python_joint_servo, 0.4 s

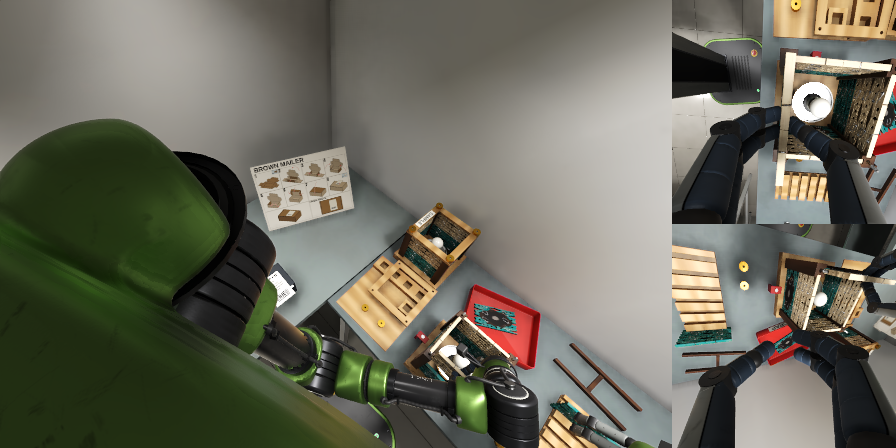R joints 29 -6 135 -10 -108 -122, 389 -343 322, 22 37 -90, -11 93 36, 19, tips 0 -19 145, 12 18 146, -12 18 147. L joints -63 9 103 -37 -93 -137, 347 -131 245, 2 18 -98, 99 -14 -1, 2, tips 0 10 145, 12 -9 146, -12 -9 146. Torso joints 798. Base. Camera 87 46 993, 44 38 -82, 66 -76 0
right.servo_j([0.504, -0.106, 2.358, -0.167, -1.880, -2.135])
right.gripper.move(0.019)
right.move_thumb(0.000, -0.019, 0.145)
right.move_index(0.012, 0.018, 0.146)
right.move_middle(-0.012, 0.018, 0.147)
left.servo_j([-1.106, 0.149, 1.798, -0.649, -1.616, -2.383])
left.gripper.move(0.002)
left.move_thumb(0.000, 0.010, 0.145)
left.move_index(0.012, -0.009, 0.146)
left.move_middle(-0.012, -0.009, 0.146)
torso.move(0.798)
base.move(0.000, 0.000, 0.000)

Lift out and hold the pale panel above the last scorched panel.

right.gripper.move(0.020)
right.move_index(0.012, 0.017, 0.146)
left.servo_j([-1.105, 0.124, 1.686, -0.650, -1.506, -2.300])
left.gripper.move(0.000)
left.move_thumb(0.000, -0.024, 0.122)
left.move_index(0.012, 0.022, 0.127)
left.move_middle(-0.012, 0.022, 0.127)
